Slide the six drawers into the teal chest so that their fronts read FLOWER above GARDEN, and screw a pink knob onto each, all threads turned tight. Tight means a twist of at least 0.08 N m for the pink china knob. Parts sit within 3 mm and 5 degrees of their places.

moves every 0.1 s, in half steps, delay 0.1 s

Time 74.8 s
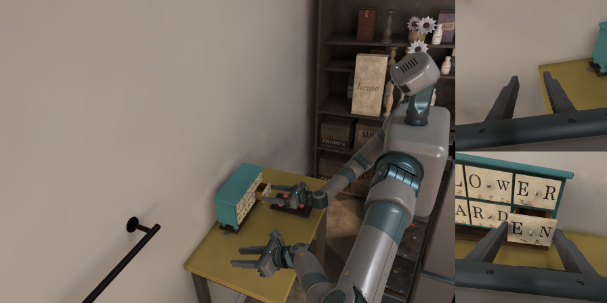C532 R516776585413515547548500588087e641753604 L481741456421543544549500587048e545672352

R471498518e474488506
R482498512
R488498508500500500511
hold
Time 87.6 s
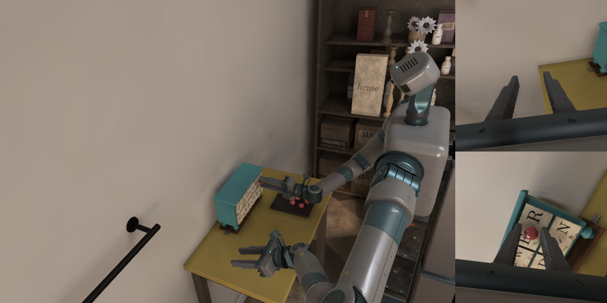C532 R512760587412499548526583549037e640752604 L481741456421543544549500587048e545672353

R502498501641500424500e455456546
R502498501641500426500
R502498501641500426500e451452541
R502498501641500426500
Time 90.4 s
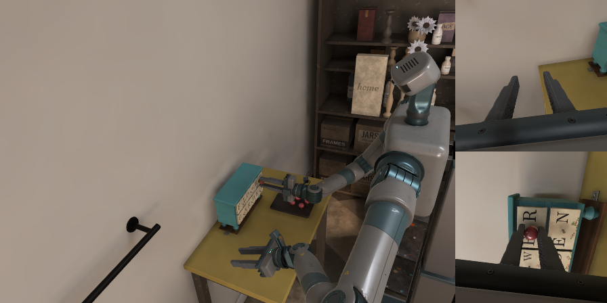C532 R512760587412499548480591464025e646758596 L481741456421543544549500587048e545672353

R501498503365500570500
R501498503403500553500
R501498503445500529500
R501498503478500512500e500502496
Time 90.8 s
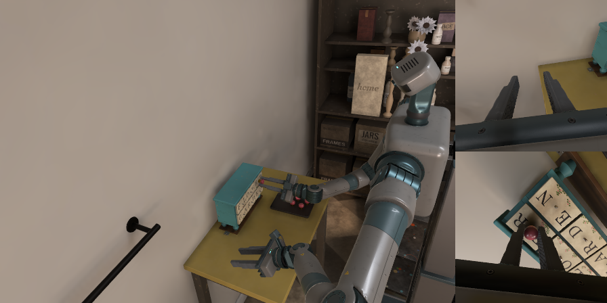C532 R512760587412499548459553426025e650762587 L481741456421543544549500587048e545672353

hold
hold
hold
hold
R502498501544500477512
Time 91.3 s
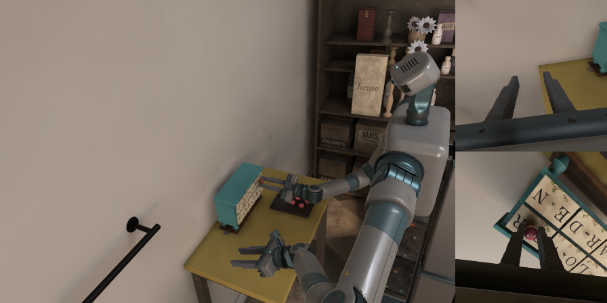C532 R512760587412499548459551425025e650762588 L481741456421543544549500587048e545672353

R502498501588500454500
R503500499624500434500e469468559
R504500500635500428500
R504498502641502426500e461460564
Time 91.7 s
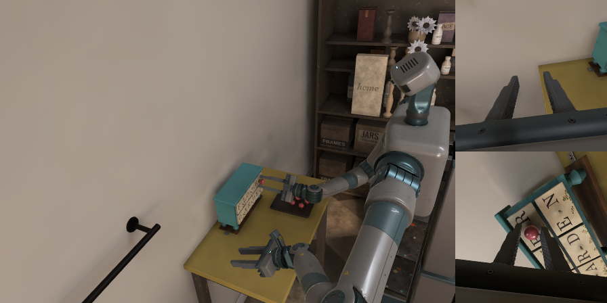C532 R512760587412499548481592465037e646758595 L481741456421543544549500587048e545672353

R504498502641502426500
R504498502643502425500
R504500502641500424500e459458552
R504498502641500424500
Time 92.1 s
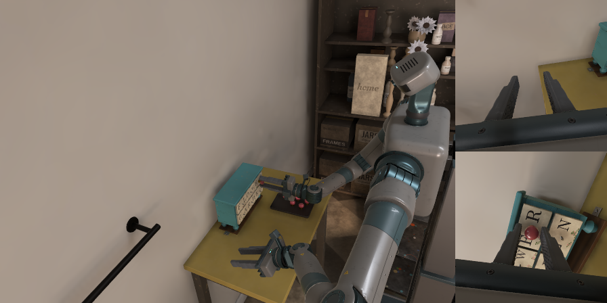C532 R512760587412499548517593532037e641752604 L481741456421543544549500587048e545672353

R502498501641500426500e454454548
R504498502641500426500
R502498501641500426500
R502498501641502424500e451452536
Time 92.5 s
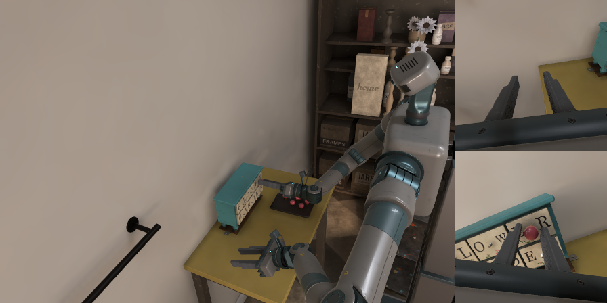C532 R512760587412499548545531584037e634745611 L481741456421543544549500587048e545672352

R502498501643502425500
R503498503641502424500
R503500503641500424500e447448530
R504498502641500426500
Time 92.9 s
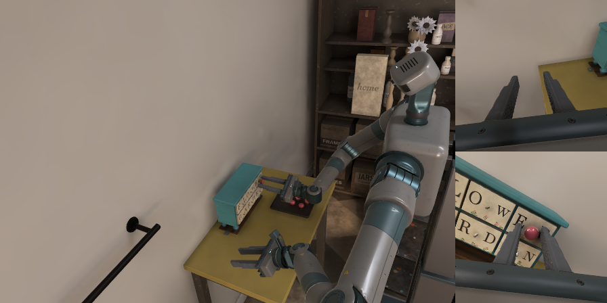C532 R512760587412499548541445573037e626738616 L481741456421543544549500587048e545671352

R502498501635500430500
R502498501597500449500
R502498501547502474482
R501498503478500511500e503504499
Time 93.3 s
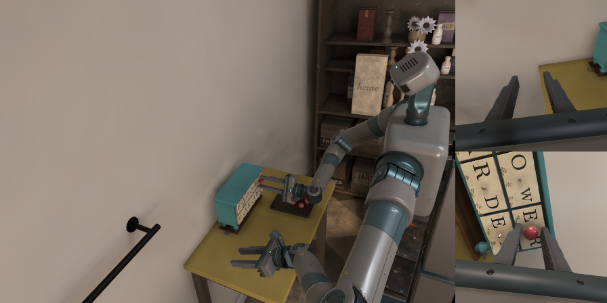C532 R512760588412499548511402518026e620731619 L481741456421543544549500587048e545671352

R502498501421500541500
R501498503382498562500
R501498503365500570493e548548477
R501498503360500573504
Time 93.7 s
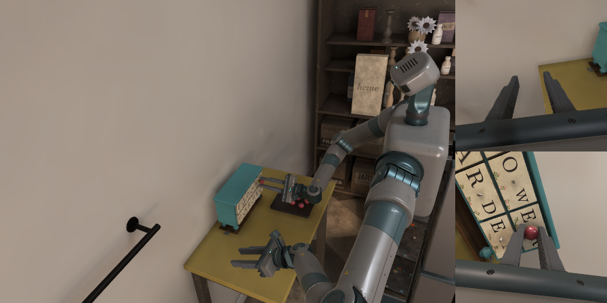C532 R512760587412499548531423555025e625737617 L481741456421543544549500587048e545672352

R501498503359500574500e546546471
R501498503359500576500
R501498503359500576500
R501498503359500576500e544544462
